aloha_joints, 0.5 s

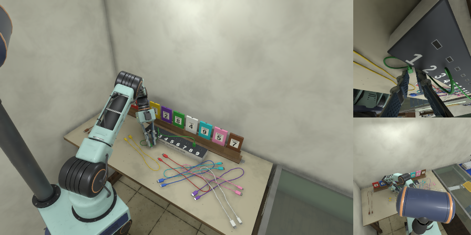R joints -27 62 17 73 149 -84 160, 450 203 25, -25 -56 -79, 95 -31 -7, 20. Torso joints 346. Base. Camera -59 -457 865, 57 53 -62, 70 -72 3
[-0.464, 1.088, 0.289, 1.272, 2.603, -1.467, 2.790, 0.14, 0.346, 0.000, 0.000, 0.000]

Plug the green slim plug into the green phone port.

[-0.464, 1.088, 0.289, 1.276, 2.603, -1.464, 2.792, 0.00, 0.346, 0.000, 0.000, 0.000]
